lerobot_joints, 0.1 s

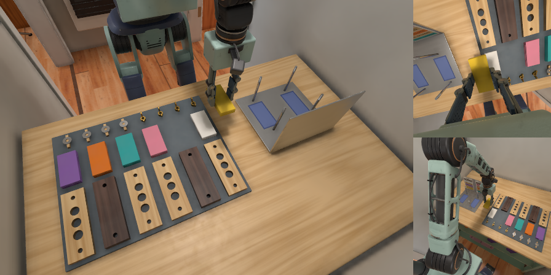R joints -16 33 -9 108 8 40 3, 497 66 144, 1 0 -100, -1 -100 0, 44. Torso joints 410. Base. Camera 862 -169 605, -47 26 -84, 41 91 5
{"j1.pos": -15.8, "j2.pos": 32.5, "j3.pos": -9.5, "j4.pos": 108.3, "j5.pos": 7.5, "j6.pos": 39.5, "j7.pos": 2.8, "grip.pos": 32, "t1.pos": 410.4, "forward.pos": 0.0, "left.pos": 0.0, "turn_left.pos": 0.0}

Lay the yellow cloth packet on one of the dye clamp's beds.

{"j1.pos": -21.8, "j2.pos": 32.3, "j3.pos": -9.9, "j4.pos": 104.9, "j5.pos": 7.6, "j6.pos": 43.2, "j7.pos": 8.6, "grip.pos": 26, "t1.pos": 411.0, "forward.pos": -0.1, "left.pos": -0.1, "turn_left.pos": 0.0}
